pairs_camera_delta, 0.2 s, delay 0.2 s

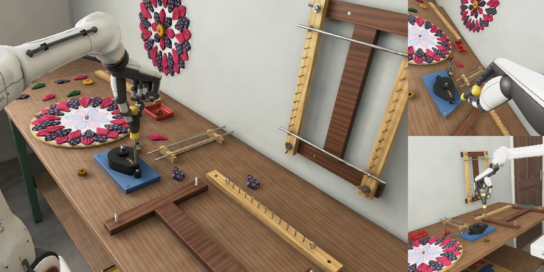R -198 -63 1045, 1 87 49, 41 -45 80, 12, tips 22 42 176, 22 88 178, 9 64 89, -14 61 79, -31 59 73. Base. Camera 1524, 5 -86 -50

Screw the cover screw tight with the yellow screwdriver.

position x=-1 y=-1 z=-1 rotation rx=+2.1 ry=-22.5 rz=-12.7 grip=-12 thumb thumb_x=+4 thumb_y=+37 thumb_z=-14 index index_x=+6 index_y=-35 index_z=-14 middle middle_x=+0 middle_y=-1 middle_z=+1 ring ring_x=-1 ring_y=+0 ring_z=+0 little little_x=+1 little_y=+0 little_z=+1 | base forward=+0 left=+0 turn_left=+0.0
